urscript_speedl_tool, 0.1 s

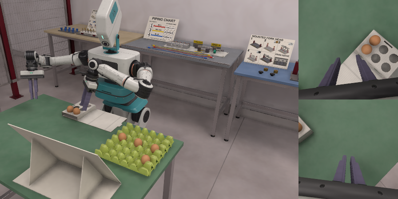R -695 723 1428, 8 92 -38, -98 0 -20, 13. L -354 702 1292, -29 95 -12, -40 -1 91, 49. Base. Camera 1613, 2 45 89, 100 -4 0

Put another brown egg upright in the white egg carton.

speedl(in_tool([0.000, 0.000, 0.000, 0.00, 0.00, 0.00]), a=5) # right
rq_move(230) # right
speedl(in_tool([-0.088, -0.259, -0.026, 0.14, 0.02, -0.39]), a=5) # left
rq_move(157) # left
set_base([0.000, 0.000, 0.00])
